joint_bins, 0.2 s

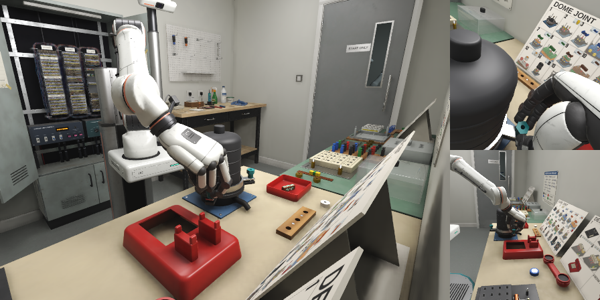R joints 18 25 96 30 62 -86, 659 -34 87, -14 23 -96, 87 49 -1, 14, tips 16 50 175, 34 85 178, 8 85 177, -14 57 87, -30 57 78. Torso joints 465. Base. Camera 1123 -361 361, -74 61 -29, 63 77 1

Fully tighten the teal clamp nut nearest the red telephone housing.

122 107 158 146 74 187 0 128 128 128 128 128 128 128 128 128 128 128 126 127 129 126 128 128 128 128
